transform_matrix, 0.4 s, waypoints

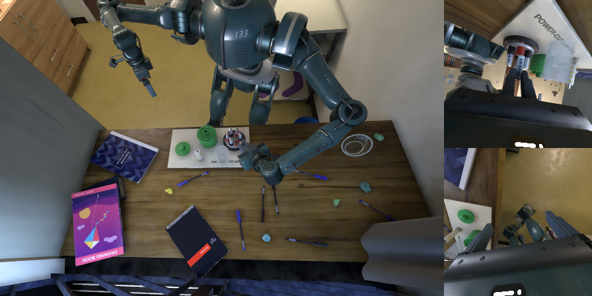R 315 -282 202, 1 0 -100, -65 -76 -1, 110. L 378 176 99, -51 -70 -50, 81 -58 -1, 13. Base. Camera 720 321 839, -36 -26 -90, -43 90 -9
right matrix: 0.756 -0.655 0.006 0.315 -0.655 -0.756 0.004 -0.282 0.002 -0.007 -1.000 0.202; gripper: 0.110
left matrix: 0.285 0.814 -0.506 0.378 0.411 -0.581 -0.703 0.176 -0.866 -0.008 -0.500 0.099; gripper: 0.013
base: 0.000 0.000 0.000

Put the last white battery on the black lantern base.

right matrix: 0.757 -0.654 0.007 0.315 -0.654 -0.757 0.005 -0.282 0.002 -0.008 -1.000 0.202
left matrix: 0.285 0.814 -0.505 0.376 0.410 -0.580 -0.704 0.173 -0.866 -0.006 -0.499 0.099; gripper: 0.000
